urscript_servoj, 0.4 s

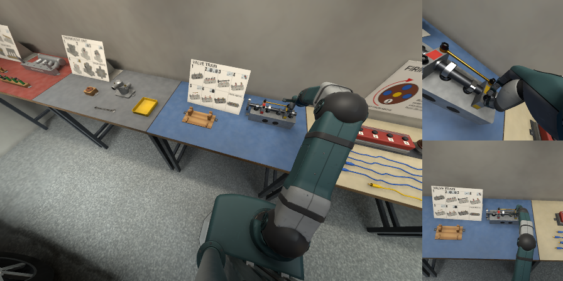R joints 11 48 78 15 0, 754 -115 140, 2 0 -100, 98 -19 3, 1, tips 13 34 125, 18 56 125, 7 45 70. Torso joints 702. Base. Camera 8 191 780, 52 14 -84, 26 -97 0
servoj([0.1857, 0.8374, 1.3677, 0.2654, 0.0025])
rq_move(251)
set_thumb([0.013, 0.034, 0.125])
set_index([0.018, 0.056, 0.125])
set_middle([0.007, 0.045, 0.070])
set_torso([0.702])
set_base([0.000, 0.000, 0.0000])

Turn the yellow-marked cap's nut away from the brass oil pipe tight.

servoj([0.1850, 0.8375, 1.3678, 0.2656, 0.0034])
rq_move(234)
set_thumb([0.018, 0.030, 0.125])
set_index([0.016, 0.061, 0.125])
set_middle([0.007, 0.045, 0.069])
set_base([0.000, 0.000, -0.0002])
